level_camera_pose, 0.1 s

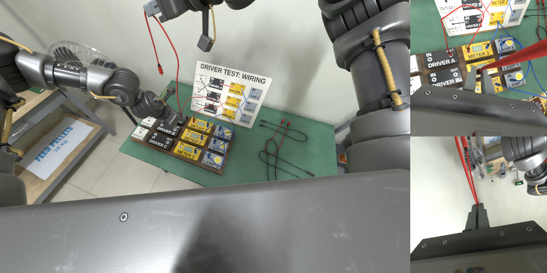R -119 127 399, -79 38 49, -52 1 -85, 3. L -109 511 381, 39 84 37, 68 0 -73, 12. Base. Camera 732, 0 87 49, 100 0 0
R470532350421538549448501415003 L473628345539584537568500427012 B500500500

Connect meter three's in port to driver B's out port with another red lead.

R471541350423545545449501414000 L471634342543583535564500423000
